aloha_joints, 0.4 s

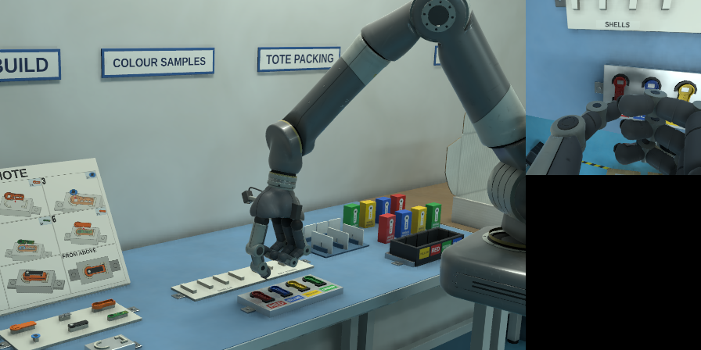R joints -48 26 -29 117 24 46 83, 502 244 81, 3 21 -98, -18 -96 -21, 0, tips 0 0 173, 30 13 133, 0 18 137, -30 14 133. Torso joints 701. Camera -378 1419 605, 59 -78 -21, -79 -61 3
[-0.833, 0.448, -0.497, 2.039, 0.427, 0.805, 1.441, 0.00, 0.000, 0.000, 0.173, 0.030, 0.013, 0.133, 0.000, 0.018, 0.137, -0.030, 0.014, 0.133, 0.701]

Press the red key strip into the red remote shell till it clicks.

[-0.799, 0.499, -0.459, 2.050, 0.503, 0.744, 1.400, 0.00, 0.000, -0.002, 0.175, 0.030, 0.014, 0.132, 0.000, 0.015, 0.133, -0.030, 0.015, 0.133, 0.701]
